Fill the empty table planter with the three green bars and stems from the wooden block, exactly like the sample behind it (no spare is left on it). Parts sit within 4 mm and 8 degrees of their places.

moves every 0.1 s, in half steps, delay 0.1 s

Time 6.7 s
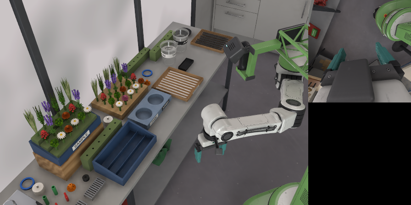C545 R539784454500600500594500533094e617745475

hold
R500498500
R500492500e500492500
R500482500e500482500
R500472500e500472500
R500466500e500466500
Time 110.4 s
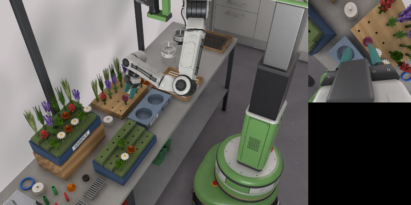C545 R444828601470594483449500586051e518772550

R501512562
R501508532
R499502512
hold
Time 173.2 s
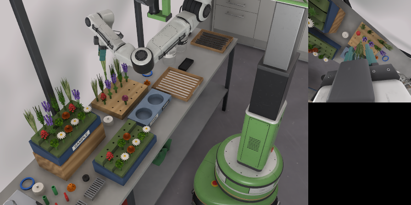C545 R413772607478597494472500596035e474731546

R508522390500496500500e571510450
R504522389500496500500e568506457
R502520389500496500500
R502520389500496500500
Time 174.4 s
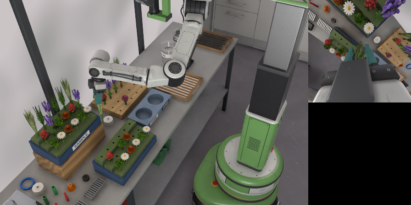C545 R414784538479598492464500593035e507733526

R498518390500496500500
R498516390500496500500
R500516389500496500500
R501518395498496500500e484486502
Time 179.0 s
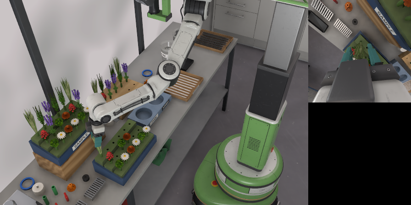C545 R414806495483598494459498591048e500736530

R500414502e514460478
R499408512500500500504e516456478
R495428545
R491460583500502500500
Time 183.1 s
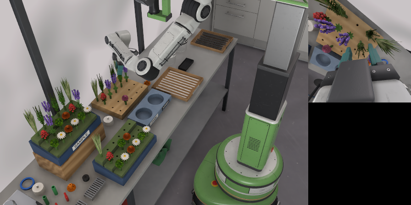C545 R427822642478597494475500597052e476761570

R500516500
hold
R500500500500500500497
hold
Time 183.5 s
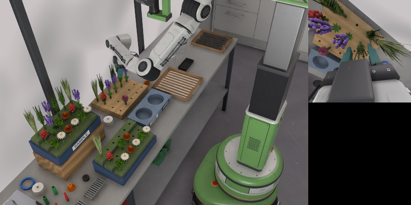C545 R427827642478597494475500597049e477763571

R502498500500500500497
R502498500
R500498500500500500497
R500500500
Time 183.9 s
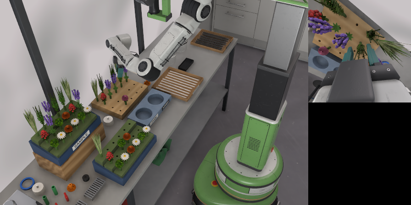C545 R427827642478597494475500597043e477763571

R500500500500500500497
hold
R500498500500500500497
hold
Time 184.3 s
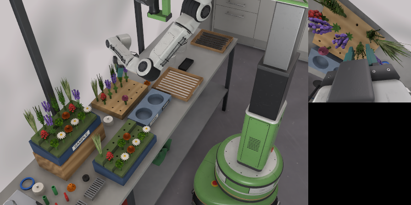C545 R427827642478597494475500597037e477763571

R500500500500500500497
R500500500
hold
R500498500500500500497
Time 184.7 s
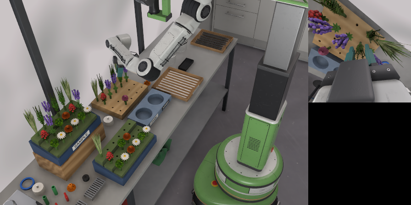C545 R427827642478597494475500597032e477763571

hold
hold
R502500500500500500497
hold
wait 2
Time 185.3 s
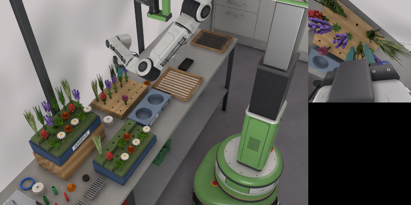C545 R427827642478597494475500597029e477763571

R500474500
R500446500500500500497
R500418500e479470488
R502406496e474462485
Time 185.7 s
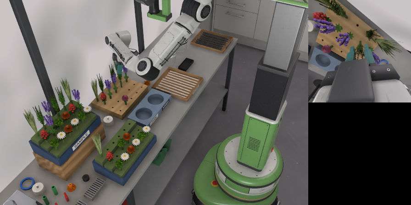C545 R427820642478597494475500597028e476761570

R508400479
R520408458500498500500
R531426432500494500500
R537446416500492500500e534464424
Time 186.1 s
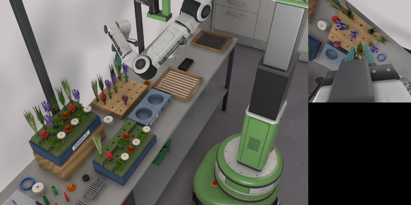C545 R430800636478597494474500597028e473754564

R540466403500490498500e543454413
R539480397500490498500e561464413
R537496393500490498500e580482421
R533504392500490500500e591488428
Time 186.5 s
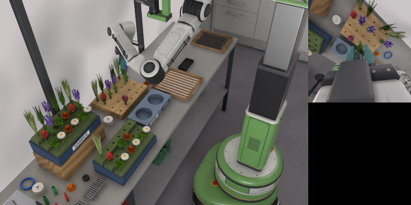C545 R438794616478597493468500595028e483747547

R526504391500490500500
R520498389500490498500
R516496388500490498500
R510494386498490500500
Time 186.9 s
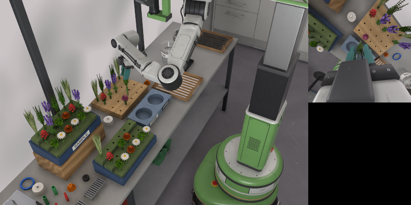C545 R443794593479597492461499592028e502745533

R504492387498488500500
R498490388500488500500e567470471
R494490388500490498500
R488490389500490500500e549486487
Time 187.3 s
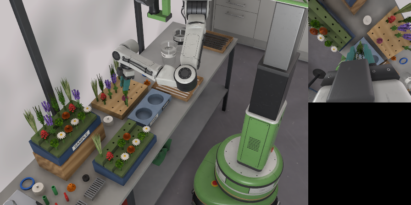C545 R443792569480597490454500589028e519740526

R482492389498490500500e539496492
R476492390498490500500e523492493
R470492393500490500500e509484493
R466490393500490500500e497480492
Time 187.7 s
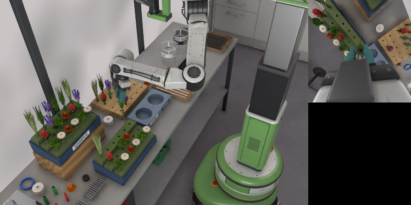C545 R439791547481597488448500585028e527737523

R463490395500490500500e485480494
R457490398498490500500e475478495
R451490399498490502500
R449494403498490502500
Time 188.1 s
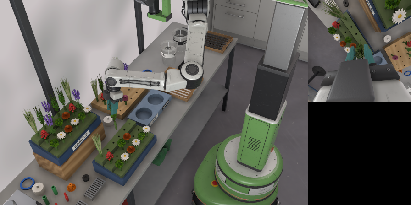C545 R432789527482598487442500582028e524733522

R452510409500490500500
R455528422500492500500
R469546451e463508512
R486550477
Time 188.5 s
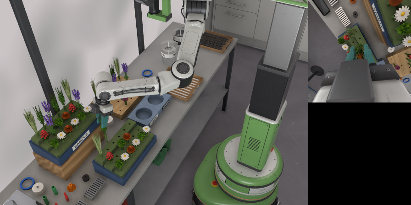C545 R422791508483598487437500578028e514732524

R495536494
hold
hold
hold
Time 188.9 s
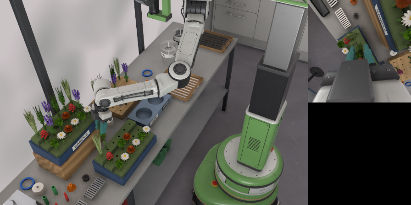C545 R420798506483598486437500577028e512734525

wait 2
R504502504
R507506505
R507508505
R505508506
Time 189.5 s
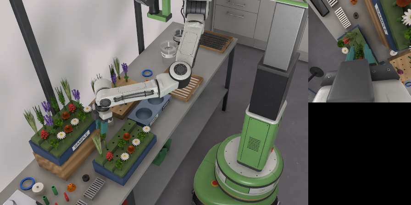C545 R421799506483597486437500577028e513734525

R504508504
R502510502
R500510500
R500512502
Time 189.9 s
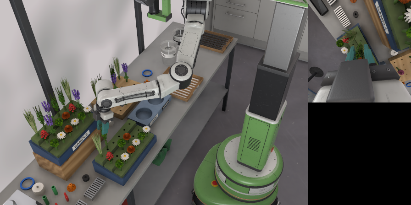C545 R421801507483597486437500577028e513735525

R500512502
R500512500
R500510500
R500510500
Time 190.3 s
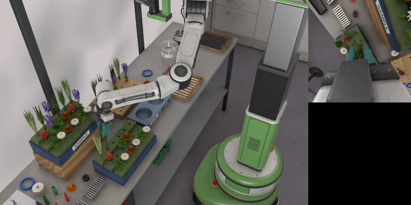C545 R421803507483598486437500577028e513737526

R500510498
R500510498
R500510498502500500500
R500510498
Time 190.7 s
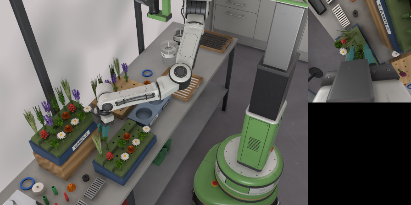C545 R421806507483597486437500577028e513738526

R498510498502500498500
R500512498502500498500
R500512498
R500512500502500500500
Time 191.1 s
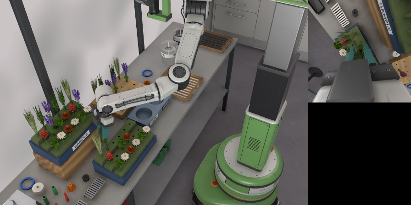C545 R421808506484598488437499577028e511739527

R498510500
R498510498502500500513
hold
hold
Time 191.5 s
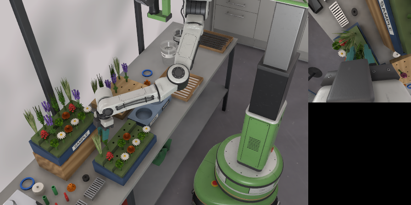C545 R421810506484598489437499577028e510740528

hold
hold
hold
hold
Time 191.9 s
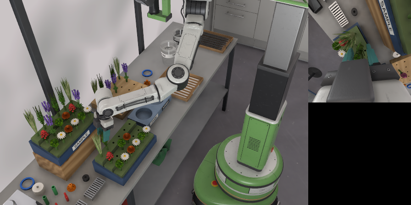C545 R421811506484598489437498577041e510740528

hold
R500476500
R500450500e505472487
R502422500e508460481
R501410506500500500511e506452479
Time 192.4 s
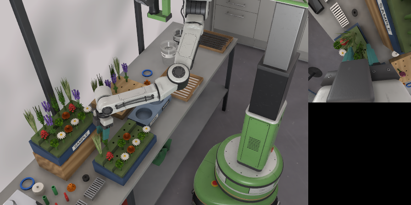C545 R421806506484598489437498577041e511738527

R499416528e508462483
R500434556500502500500
R499470583498504502500
R499498599498504502500
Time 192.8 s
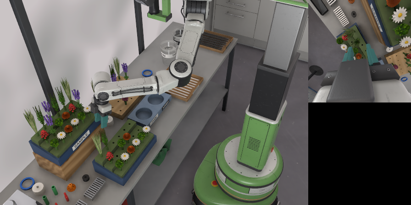C545 R421790511484598489437499578041e513730524

R499516607498504502500
R498518609498504502500e491518509
R500520609498504502500e485518512
R498520609498504502500e479518514
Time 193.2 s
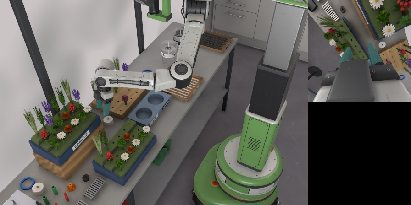C545 R420791533481597487439499579052e513734525

R499520607498506502500e474522517
R497520607496506502500e470522519
R499520607496504502500e464522522
R498518609498504504500e460520524
